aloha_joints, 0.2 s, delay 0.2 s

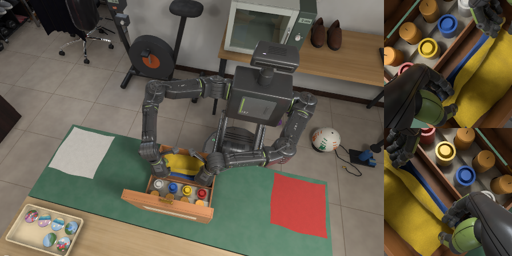R joints 115 59 -118 81 114 -84 -1, 452 -366 823, -59 -2 -81, 75 36 -55, 16, tips 15 32 124, 21 63 126, 4 63 126, -13 61 122, -28 64 110. L joints 94 -15 -84 52 95 -85 53, 440 -194 826, -58 -2 -81, -78 30 55, 15, tips 15 -32 124, 21 -62 126, 4 -62 125, -13 -60 122, -28 -62 110. Torso joints 228. Base. Camera 862 -153 1864, -53 -12 -84, -24 97 1
[1.641, -0.258, -1.473, 0.902, 1.653, -1.486, 0.929, 0.16, 0.015, -0.032, 0.124, 0.021, -0.062, 0.126, 0.004, -0.062, 0.125, -0.013, -0.060, 0.122, -0.028, -0.062, 0.110, 2.005, 1.030, -2.053, 1.406, 1.992, -1.460, -0.010, 0.17, 0.015, 0.032, 0.124, 0.021, 0.063, 0.126, 0.004, 0.063, 0.126, -0.013, 0.061, 0.122, -0.028, 0.064, 0.110, 0.228, 0.000, 0.000, 0.000]

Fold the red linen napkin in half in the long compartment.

[1.642, -0.260, -1.472, 0.898, 1.653, -1.487, 0.927, 0.21, 0.015, -0.030, 0.124, 0.021, -0.064, 0.125, 0.005, -0.064, 0.125, -0.012, -0.065, 0.122, -0.027, -0.066, 0.110, 2.007, 1.031, -2.053, 1.409, 1.992, -1.461, -0.008, 0.21, 0.015, 0.030, 0.124, 0.021, 0.064, 0.125, 0.004, 0.065, 0.125, -0.012, 0.065, 0.121, -0.027, 0.066, 0.109, 0.228, 0.000, 0.000, 0.000]
